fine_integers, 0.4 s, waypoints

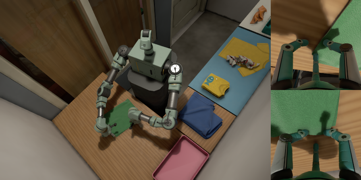R 627 -113 801, 0 0 -100, 87 49 0, 49, tips 0 -33 147, 28 16 147, -28 17 147. L 425 57 800, 0 0 -100, 53 -85 0, 48, tips 0 32 146, 28 -16 147, -28 -16 146. Base. Camera 674 439 2204, -32 -35 -88, -50 85 -16
62725,-11294,80067,-15899,-27065,-47,4933,0,-3266,14683,2824,1623,14662,-2827,1656,14704,42539,5744,80047,-30177,-8632,29,4850,0,3235,14641,2770,-1624,14658,-2789,-1626,14644,0,0,0

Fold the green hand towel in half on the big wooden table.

62763,-11274,79645,-15882,-27248,-161,4949,0,-3311,14719,2900,1679,14667,-2885,1699,14715,42467,5738,79749,-30163,-8636,31,4905,0,3266,14652,2799,-1648,14667,-2815,-1651,14653,-17,33,1
